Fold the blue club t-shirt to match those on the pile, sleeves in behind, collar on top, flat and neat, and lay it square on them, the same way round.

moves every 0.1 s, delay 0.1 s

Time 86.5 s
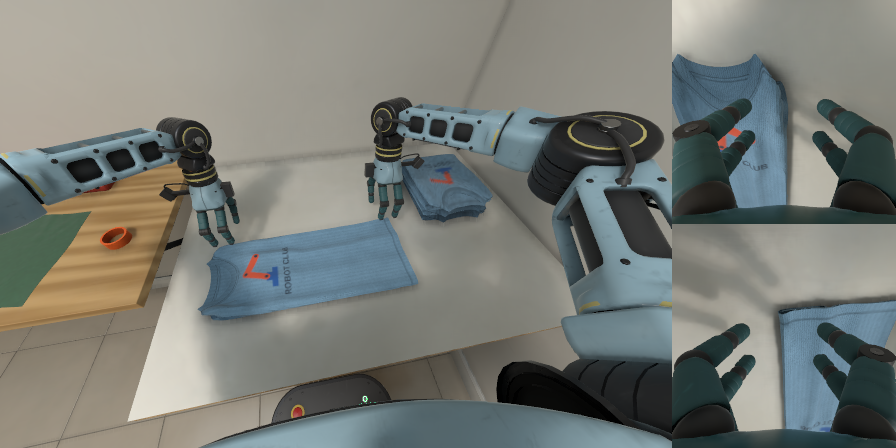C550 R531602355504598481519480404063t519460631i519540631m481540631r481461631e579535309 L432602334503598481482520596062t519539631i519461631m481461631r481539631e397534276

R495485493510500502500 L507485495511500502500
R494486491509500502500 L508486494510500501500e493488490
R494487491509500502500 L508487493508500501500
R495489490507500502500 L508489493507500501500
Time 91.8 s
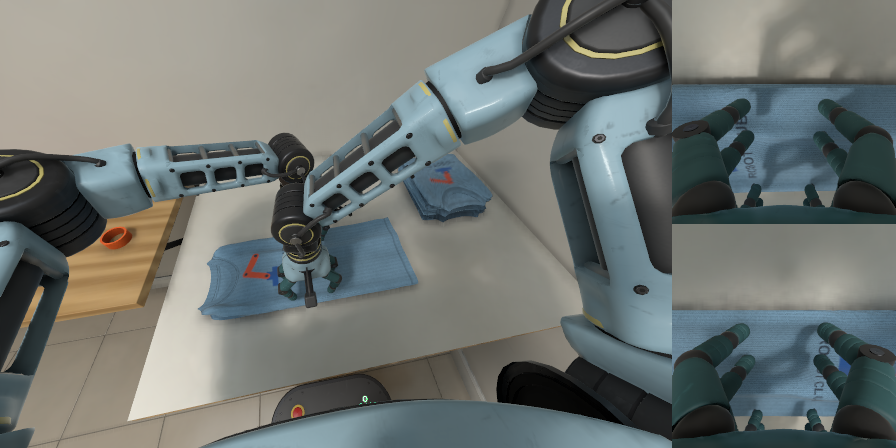C550 R486607301500600500402500480063t519460631i519540631m481540631r481461631e546504298 L480607334500600500598500520063t519540631i519460631m481460631r481540631e420536289

R500510499 L500510499
R500511499 L500511500
R500511499e492503501 L500511500
R500510499e491502500 L500510499
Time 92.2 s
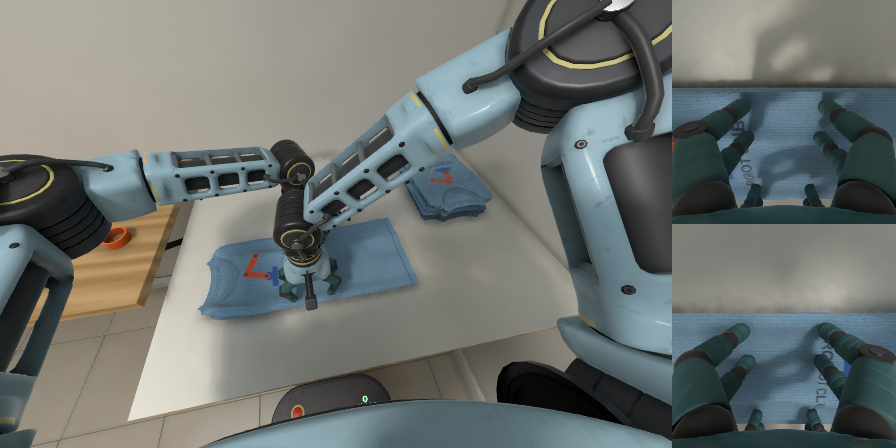C550 R486610301500600500402500480063t519460631i519540631m481540631r481461631e545505299 L480610334500600500598500520063t519540631i519460631m481460631r481540631e420538290

R500509499e492502499 L500509499
R501507499 L500507499
R501505499
hold
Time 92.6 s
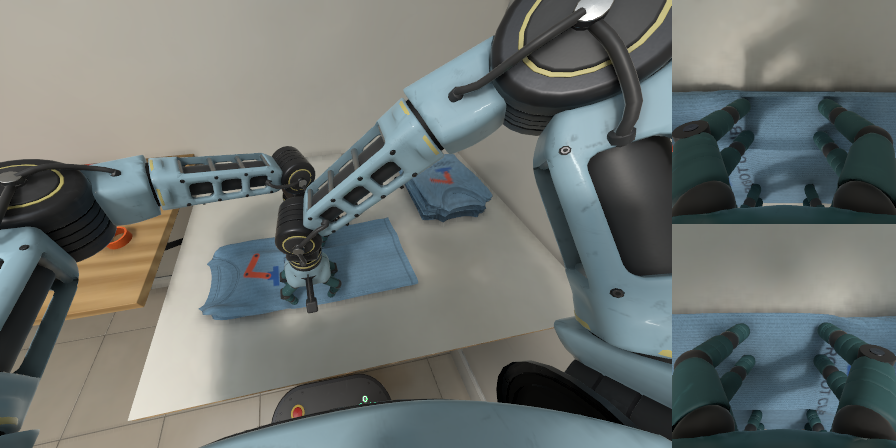C550 R486613301500600500402500480064t519460631i519540631m481540631r481461631e542506299 L480613334500600500598500520064t519540631i519460631m481460631r481540631e420540290

Rr500499500
Lr500500501
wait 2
Rt500504500i500495500m500495500r500505500 L500502500t500496500i500506500m500506500r500494500
Rt500512499i500483498m500483498r500517498 Lt500488499i500518498m500518498r500482498
Rt500523496i500466492m500467492r500534492 Lt500477495i500535491m500535491r500465491
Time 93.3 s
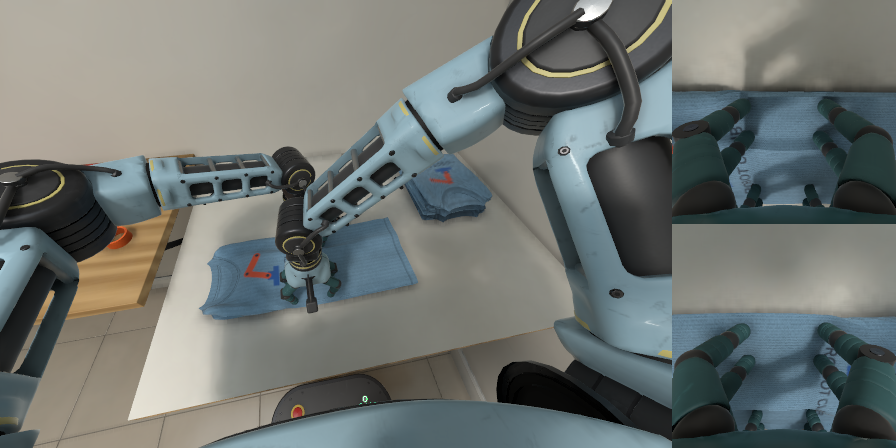C550 R486613302500600500402500480061t519462631i519539631m481539631r481462631e542506299 L480613335500600500598500520060t519538631i519462631m481462631r481538631e420540290

Rt500529492i500457484m500458484r500543484 Lt500470491i500543483m500543483r500457483
R500502499t500522493i500469488m500470488r500531488 Lt500478494i500530489m500530489r500470489
Rt500510498i500489497m500489497r500511497 Lt500491499i500509498m500510498r500490498
Rt500503502i500500503m500494500r500506500 Lt500496501i500502502m500506500r500493500
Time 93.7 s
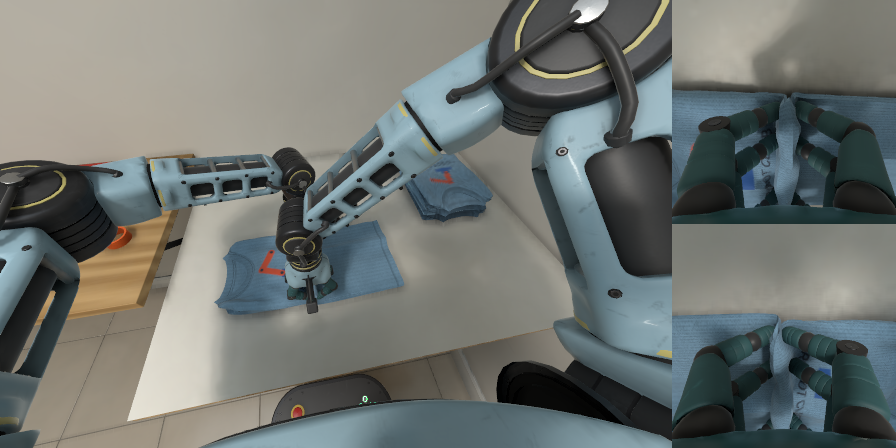C550 R486614301500600500402500480002t519487625i519505623m481511625r481490625e542506298 L480614334500600499598500520006t519515626i519493624m481490625r481511626e420540290

Rt500498503i500506505m500500502r500500502 Lt500501502i500497503m500500502r500499501
Rt500489504i500516506m500511504r500489504 Lt500510503i500486504m500489503r500511503
Rt500483503i500523505m500519504r500481504 Lt500516503i500479505m500481504r500519504
Rt500483502i500521503m500520503r500480503 Lt500516502i500479503m500480503r500520503
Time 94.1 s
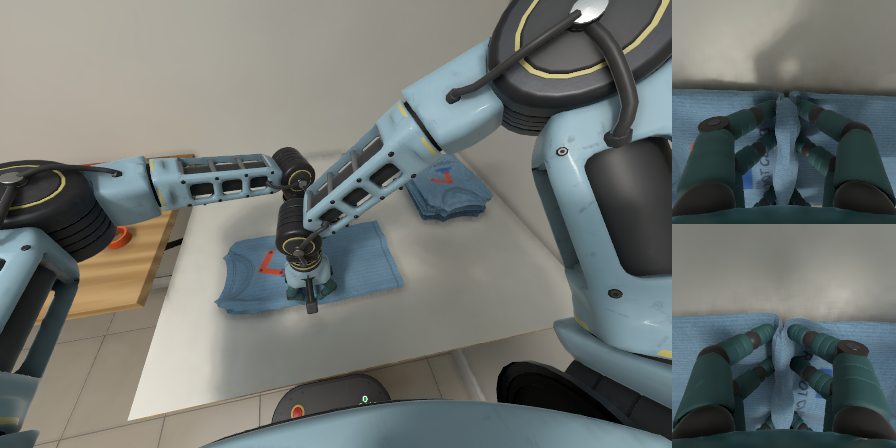C550 R486614301500600500402500480016t519482630i519514629m481515629r481485629e542506299 L479614335500600500598500520018t519519630i519485628m481485629r481516629e420540290

Rt500486501i500517502m500518502r500481502 Lt500513501i500482502m500482502r500517502
R501502500t500490501i500512501m500514501r500485501 Lt500508501i500486501m500487501r500513501
Ri500509501m500510501r500488501 Lt500505500i500490500m500491500r500510500
Rt500498500i500503500m500504500r500496500 Lt500498500i500499500m500499500r500501500
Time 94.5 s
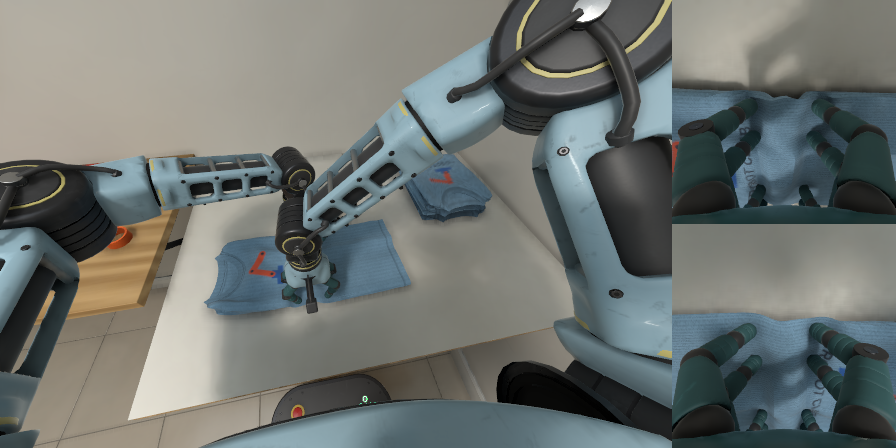C550 R486613301500600500402500480051t519465631i519533631m481534631r481467631e542506299 L479613335500600500598500520052t519534631i519466631m481466631r481534631e420540290

Rt500512498i500482497m500482497r500518497 Lt500488498i500519497m500518497r500481497
Rt500525493i500463488m500463488r500537488 Lt500475493i500538488m500538488r500462487
Rt500534487i500451475m500451476r500549475 L500502499t500467487i500549475m500549475r500451475
Rt500526490i500464481m500464481r500536481 Lt500475491i500535482m500535482r500465482
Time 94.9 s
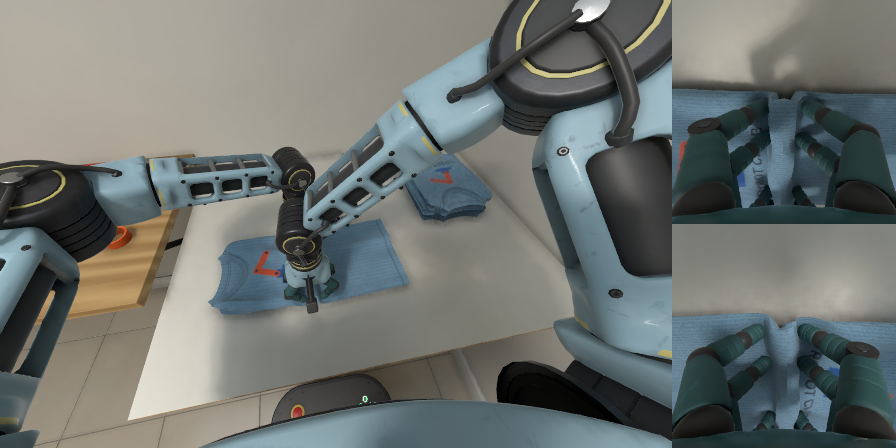C550 R486614301500600500402500480015t519481628i519512626m481513626r481487626e542506299 L479614335500600500598500520014t519518627i519487626m481487626r481512626e420540290

Rt500512497i500485494m500481492r500520492 Lt500489498i500515495m500519493r500482493
Rt500506500i500494499m500489497r500511497 Lt500495501i500507500m500510498r500490499
Rt500502502i500499502m500494500r500506500 Lt500498501i500503501m500505500r500495500
Rt500501501i500500501m500496499r500504499 Lt500499500i500501500m500504499r500496499
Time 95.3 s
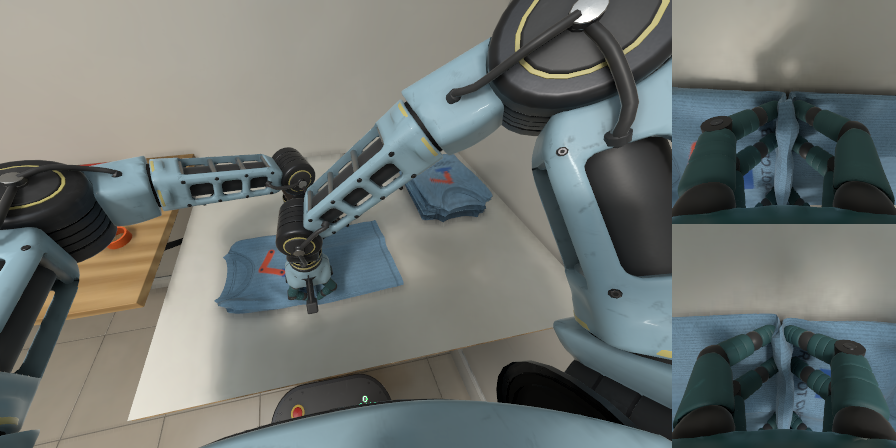C550 R486614301500600500402500480003t519487627i519506625m481510627r481490627e542506299 L479614335500600500598500520006t519514628i519491627m481489628r481510627e420540290

Rt500496502i500507503m500503502r500497502 Lt500503501i500495502m500497501r500503501
Rt500491502i500514504m500511503r500489503 Lt500509503i500487504m500490503r500511503
Rt500489502i500516504m500514503r500486503 Lt500510502i500485503m500487503r500514503
Rt500490502i500515503m500514503r500485503 Lt500510502i500486503m500487503r500514503
Rt500492502i500512502m500512502r500487502 Lt500508501i500488502m500489502r500512502
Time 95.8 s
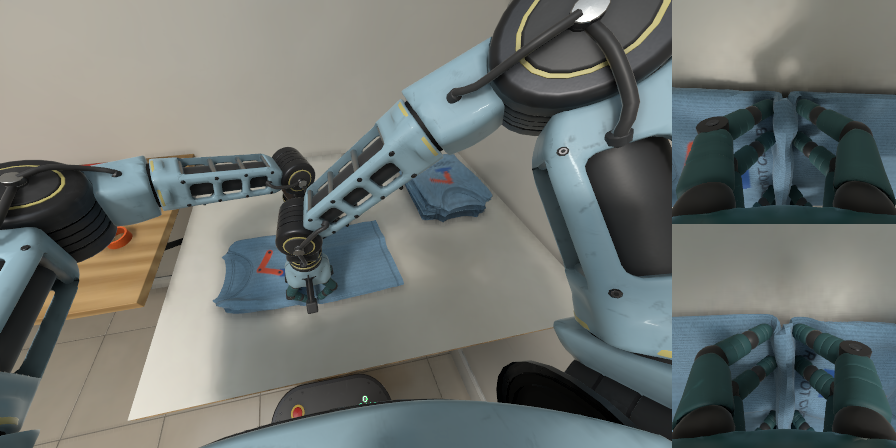C550 R486614301500600500402500480021t519480630i519517630m481517629r481483629e542506299 L480614335500600500598500520021t519520630i519482630m481482630r481518630e420540290

Ri500510501m500509501r500490501 Li500491501m500491501r500509501
Rt500496501i500507501m500507501r500492501
Rt500504499i500494499m500495499r500505499 Lt500496499i500506499m500506499r500494499
Rt500515496i500477494m500478494r500522494 Lt500485496i500524493m500524493r500476493
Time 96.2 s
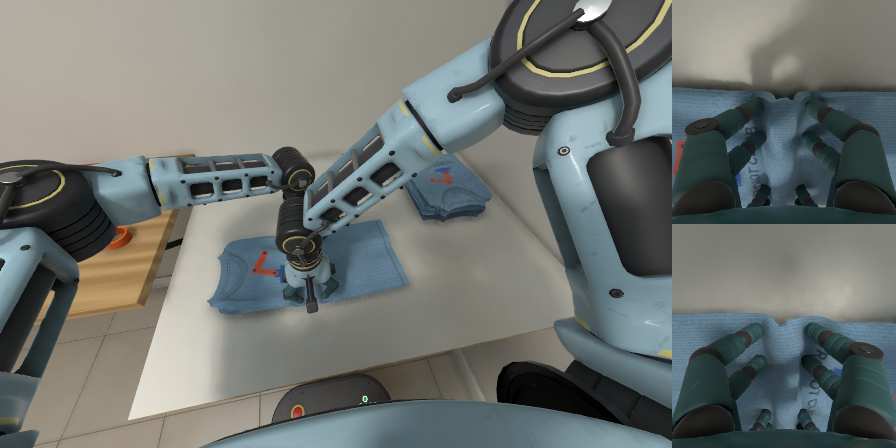C550 R486613302500600500402500480039t519473631i519528631m481527631r481473631e542506299 L479613335500600500598500520038t519527631i519472631m481473631r481528631e420540290

Rt500525490i500462483m500463484r500537484 Lt500474490i500540482m500540482r500461482
Rt500527487i500460477m500461478r500539478 Lt500472487i500540476m500541476r500460476
Rt500516493i500477488m500476488r500524488 Lt500483493i500523487m500526486r500475486
Rt500511497i500484493m500481492r500519492 Lt500487495i500518491m500521489r500479490
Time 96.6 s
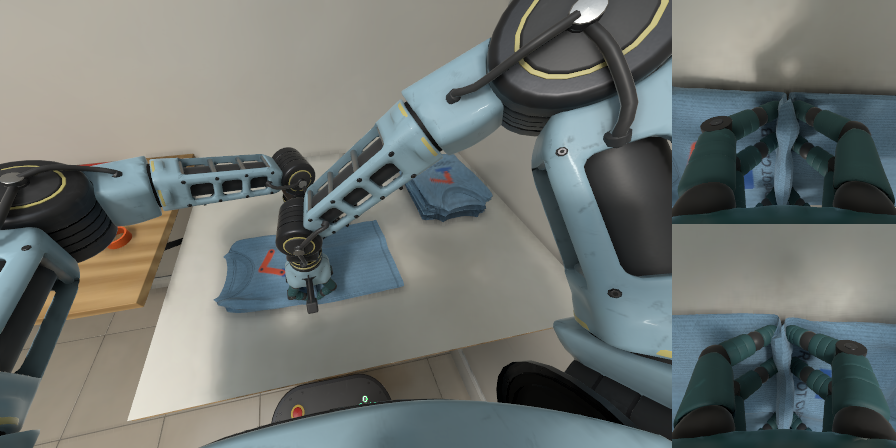C550 R486614301500600500402500480002t519489626i519507625m481510626r481490626e542506299 L479614334500600499598500520004t519513627i519492626m481490627r481510626e420540290

Rt500506499i500490497m500487496r500513496 Lt500492498i500512496m500514494r500486495
Rt500493504i500512505m500509504r500491504 Lt500506504i500489505m500491504r500508504
Rt500491504i500514505m500511504r500489504 Lt500507504i500487505m500489504r500510504
Rt500494503i500508504m500505503r500495503 Lt500504502i500495503m500497502r500504502
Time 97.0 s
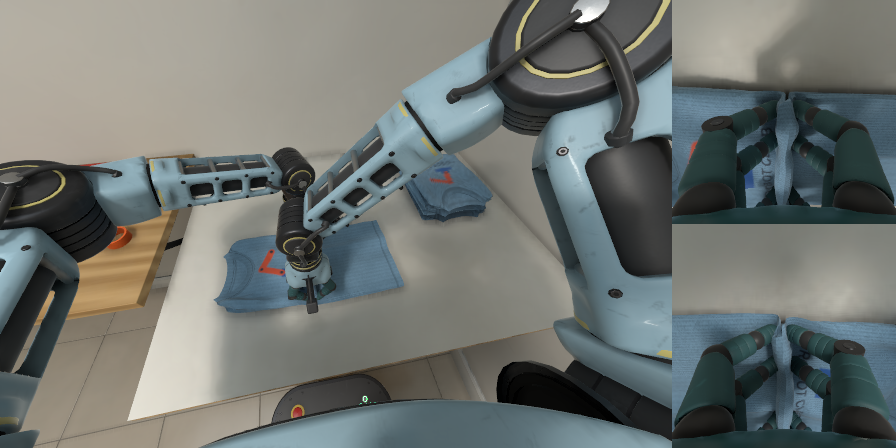C550 R486614301500600500402500480004t519488629i519509628m481511629r481489629e542506299 L479614335500600500598500520007t519513628i519490628m481489628r481511628e420540290

Rt500502499i500496499m500496499r500504499 Lt500494498i500511496m500511496r500490496
Rt500508497i500487496m500488496r500512496 Lt500487495i500523491m500522491r500479492
Rt500510496i500484494m500485494r500515494 Lt500487495i500522490m500521490r500479491
Rt500506498i500489496m500490496r500510496 Lt500492497i500514494m500515494r500485494
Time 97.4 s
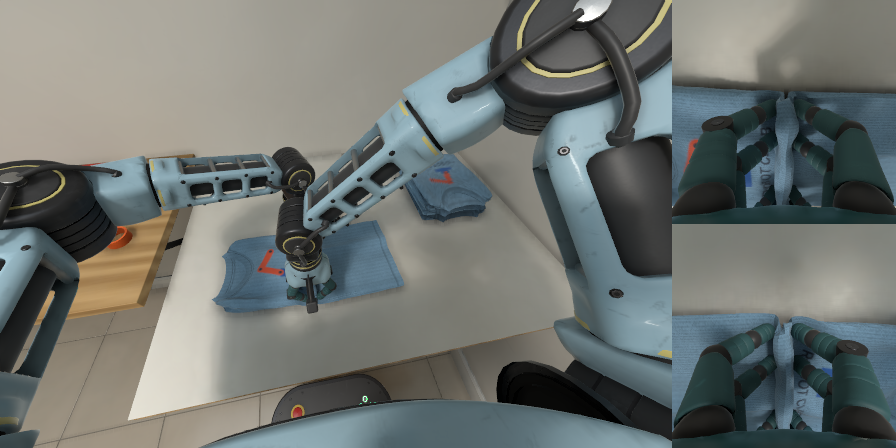C550 R486614301500600500402500480010t519486630i519512629m481512629r481488629e542506299 L479614335500600500598500520006t519513629i519491629m481490629r481511629e420540290

Rt500506498i500489496m500487495r500512495 Lt500490496i500516492m500517492r500483492
Rt500515493i500477487m500474486r500525486 Lt500481490i500528482m500530481r500471482
Rt500525485i500465473m500463472r500537472 Lt500475485i500536472m500538471r500463472
Rt500525485i500465472m500462471r500538471 Lt500474485r500463472
Rt500525485
hold
hold
hold
hold
hold
Lr500463472
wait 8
R500497499 L500497499
R500493499 L500493499
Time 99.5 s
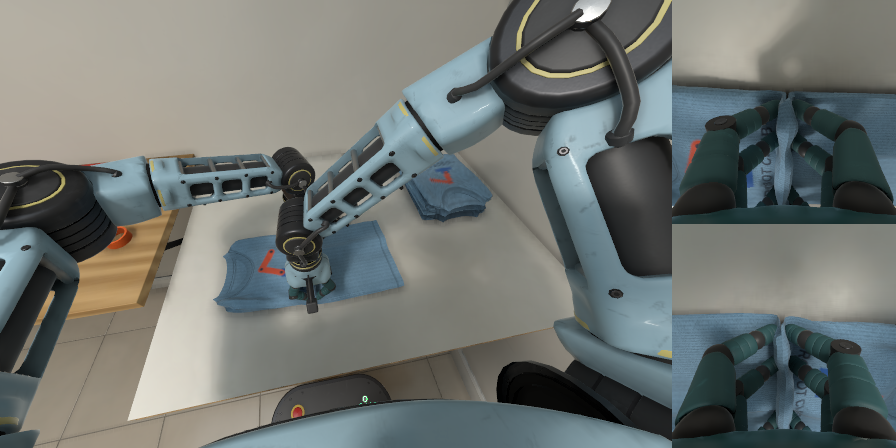C550 R486614301500600500402500480001t519489629i519506628m481509629r481491629e542506299 L479614335500600500598500520003t519512629i519492628m481491629r481510629e420540290

R500489499 L500488499
R500485499 L501485499
R501483499 L501482499
R501481499 L501481499
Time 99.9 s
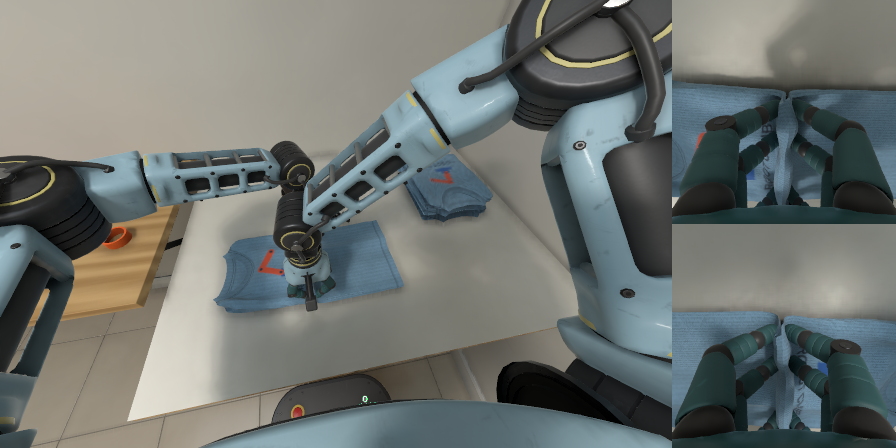C550 R486610301500600500402500480001t519489629i519506628m481509629r481491629e543505298 L480610334500600500598500520003t519512629i519492628m481491629r481510629e420538289

R500479499 L500479499
R500477499 L500477499
R500475500 L500475499
R500474499 L500474499
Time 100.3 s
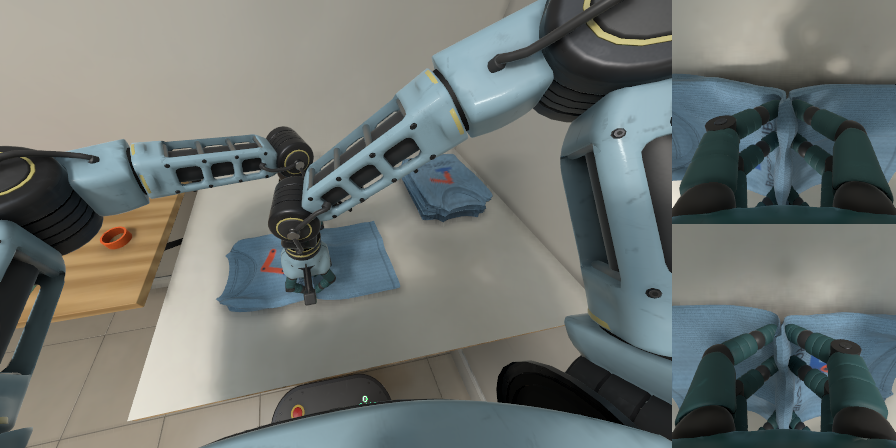C550 R486603301500600500402500480001t519489629i519506628m481509629r481491629e547502296 L479603334500600500598500520003t519512629i519492628m481491629r481510629e419535289

R500473499 L501473499
R500472499 L500472499
R501472499 L500471499
R501471499 L500470499
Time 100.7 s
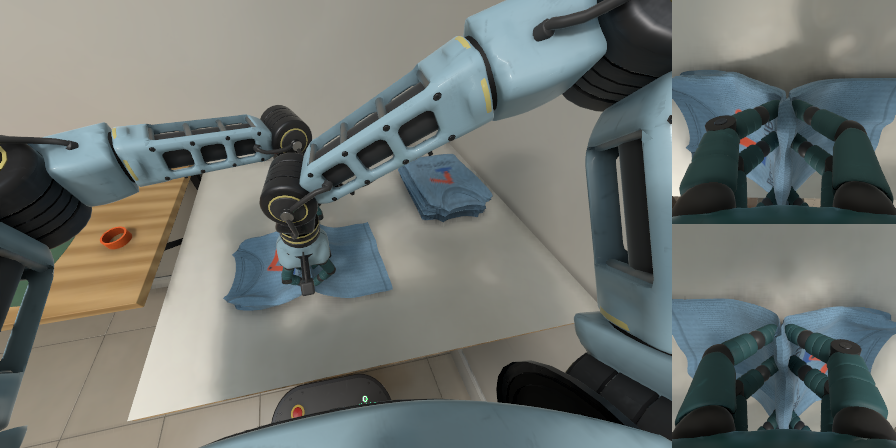C550 R486594301500600500402500480001t519489629i519506628m481509629r481491629e551499294 L479594334500600500598500520003t519512629i519492628m481491629r481510629e419532288

R500471499 L501470499
R500470499 L500470499
R500470499 L500470499
R500470499 L500469499
